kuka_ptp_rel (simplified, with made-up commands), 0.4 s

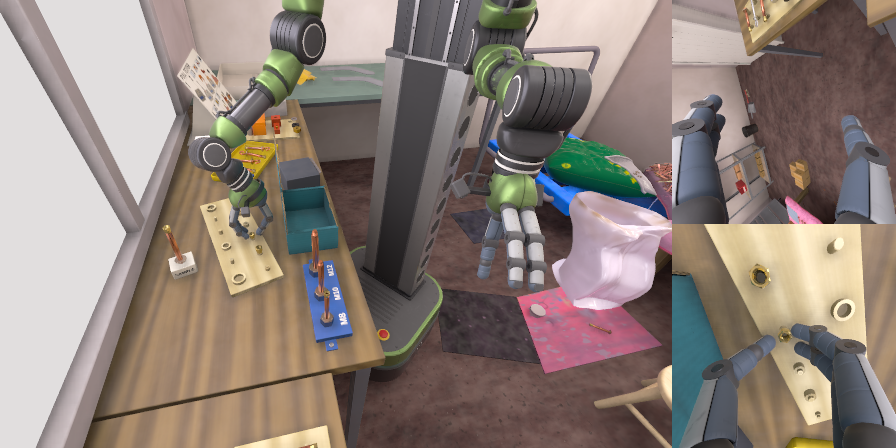R joints -1 8 56 22 -93 32, 426 -173 35, 8 -1 -100, 80 -59 7, 19, tips 0 -18 146, 12 16 147, -12 19 147. L joints 29 -23 122 0 -94 1, 380 388 258, 62 35 -70, -61 -35 -71, 126, tips 0 75 145, 12 -74 147, -12 -74 147. Torso joints 829. Base. Camera 759 396 601, -58 -48 -65, -65 76 1

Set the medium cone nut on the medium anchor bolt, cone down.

R: GRIP(9.7)
R: SET_thumb({thumb_x 0.0, thumb_y 3.7, thumb_z -1.3})
R: SET_index({index_x 0.0, index_y -2.9, index_z -1.1})
R: SET_middle({middle_x 0.0, middle_y 0.1, middle_z -1.0})
